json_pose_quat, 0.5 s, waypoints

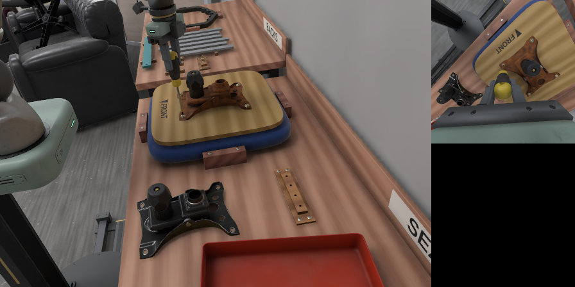R 451 158 259, 0 0 -100, 60 80 0, 31. Base. Camera 492 -770 624, 4 81 -58, 99 -13 -11
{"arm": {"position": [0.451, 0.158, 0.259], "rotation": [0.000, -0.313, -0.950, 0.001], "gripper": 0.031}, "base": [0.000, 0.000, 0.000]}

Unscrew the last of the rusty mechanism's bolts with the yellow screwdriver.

{"arm": {"position": [0.452, 0.160, 0.257], "rotation": [-0.001, 0.277, -0.961, 0.001], "gripper": 0.021}}
